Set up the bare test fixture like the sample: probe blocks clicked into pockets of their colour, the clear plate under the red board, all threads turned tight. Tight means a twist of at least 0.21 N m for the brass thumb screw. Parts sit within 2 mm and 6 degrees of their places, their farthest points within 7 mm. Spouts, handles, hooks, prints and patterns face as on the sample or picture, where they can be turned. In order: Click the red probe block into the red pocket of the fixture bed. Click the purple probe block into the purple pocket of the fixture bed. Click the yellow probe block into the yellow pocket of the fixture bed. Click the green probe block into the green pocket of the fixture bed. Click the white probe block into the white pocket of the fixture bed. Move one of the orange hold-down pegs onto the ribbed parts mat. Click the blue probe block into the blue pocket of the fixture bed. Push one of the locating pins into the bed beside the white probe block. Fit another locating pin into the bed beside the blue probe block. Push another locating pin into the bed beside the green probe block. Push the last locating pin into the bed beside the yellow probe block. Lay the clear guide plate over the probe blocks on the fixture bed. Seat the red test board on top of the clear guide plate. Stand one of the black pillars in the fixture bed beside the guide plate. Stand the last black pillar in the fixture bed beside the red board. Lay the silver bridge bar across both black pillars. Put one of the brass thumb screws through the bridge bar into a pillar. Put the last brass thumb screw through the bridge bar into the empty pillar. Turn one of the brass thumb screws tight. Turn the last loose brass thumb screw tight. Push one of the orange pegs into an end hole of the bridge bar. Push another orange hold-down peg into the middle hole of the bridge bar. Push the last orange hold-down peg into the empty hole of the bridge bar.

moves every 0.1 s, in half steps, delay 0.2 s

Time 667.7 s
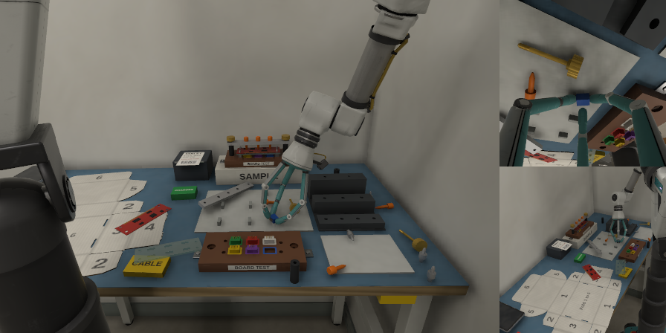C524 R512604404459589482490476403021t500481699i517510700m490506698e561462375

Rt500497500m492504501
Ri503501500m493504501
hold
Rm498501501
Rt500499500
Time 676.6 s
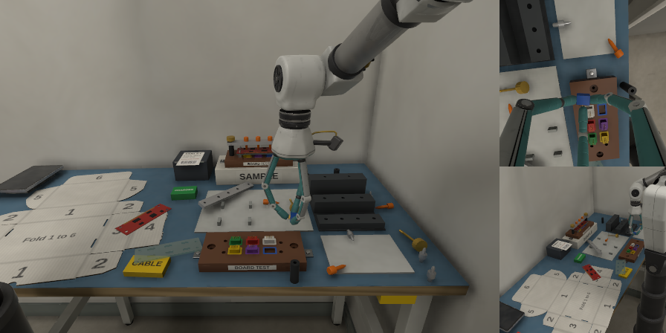C524 R520588380496600497439496421015t500484699i515509699m493505697e545468310

R452496487483474534500
R448496486484474536500
R445496485486474536500
R441498484486474538500
R440500482487474539500
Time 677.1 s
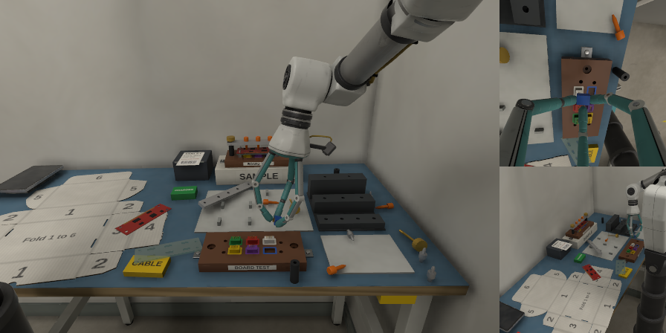C524 R510588377477596484457475413015t500484699i515509699m493505697e545473314

R440502482489474539500
R440502481489476541500
R438504481491478540500
R438506483492478542500
R440510482492478542500
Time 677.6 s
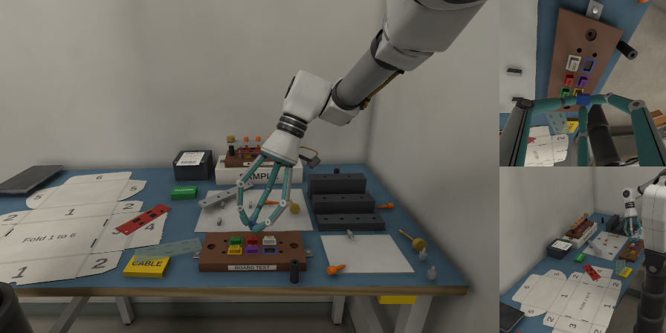C524 R497587373456584469483458411015t500484699i515509699m493505697e544480320

R443512484494480543500
R445514483494482543500
R449518484496482543500
R452522485496484541500
R459528487496486537500
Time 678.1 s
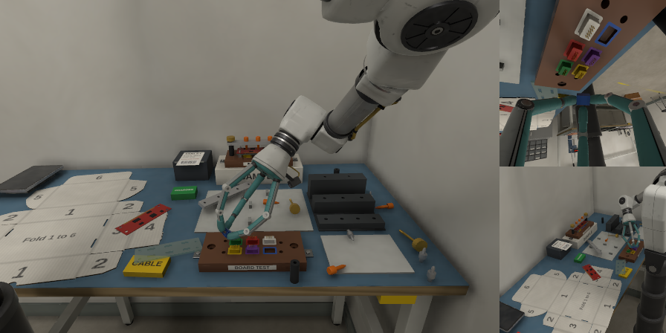C524 R484589369439566457510453413015t500484699i515509699m493505697e542490327

R467530489497490530500
R479530492498494521500
R486524494500496513500
R493516496
R495506497
